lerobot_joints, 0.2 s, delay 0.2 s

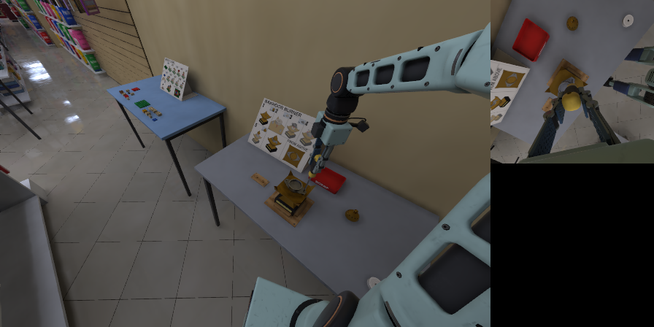R joints 31 22 49 102 -18 65 -91, 480 68 310, -1 0 -100, -90 -43 0, 31. Torso joints 412. Base. Camera -5 162 750, 66 23 -72, 34 -94 0
{"j1.pos": 30.7, "j2.pos": 22.1, "j3.pos": 48.9, "j4.pos": 101.9, "j5.pos": -18.1, "j6.pos": 64.7, "j7.pos": -91.3, "grip.pos": 22, "t1.pos": 412.0, "forward.pos": 0.0, "left.pos": 0.0, "turn_left.pos": 0.0}

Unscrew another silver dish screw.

{"j1.pos": 37.1, "j2.pos": 26.3, "j3.pos": 59.1, "j4.pos": 101.8, "j5.pos": -24.8, "j6.pos": 66.4, "j7.pos": -129.3, "grip.pos": 15, "t1.pos": 411.5, "forward.pos": 0.0, "left.pos": 0.0, "turn_left.pos": 0.0}
